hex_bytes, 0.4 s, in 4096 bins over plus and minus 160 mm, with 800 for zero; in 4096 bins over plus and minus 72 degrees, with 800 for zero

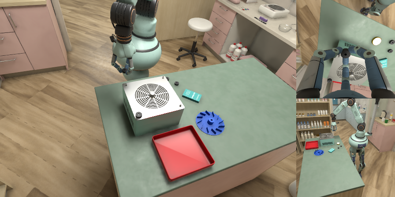R -71 521 649, 0 100 -1, 98 1 18, 19, tips 0 -17 146, 15 8 146, -15 9 146. Base. Camera 1560, 5 74 67, 100 -7 0

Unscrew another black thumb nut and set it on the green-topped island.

9E47DE9707FD7FFD34F88800800800800800800800800800800800800
